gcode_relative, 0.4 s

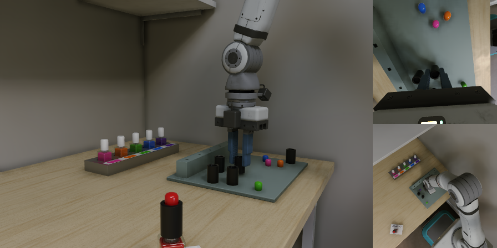R 490 -85 43, -1 0 -100, -98 22 1, 23. Camera 239 583 225, 50 -85 -14, -86 -51 1

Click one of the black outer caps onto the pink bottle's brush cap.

G91 G1 X32.7 Y12.6 Z42.4 A0.0 B-0.1 C6.6 S0.0
